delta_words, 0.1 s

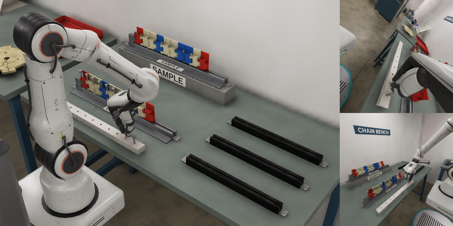R -177 1032 1290, 7 99 7, -68 0 73, 0, tips 21 50 176, 23 77 179, 9 62 100, -14 57 89, -30 56 80. Base. Camera 1097, -1 60 80, 100 2 0

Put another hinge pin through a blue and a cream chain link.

R right 1 up 15 away 1 tipaway 0t501508498i501490497m500500496r500501496l501501497 B500500500
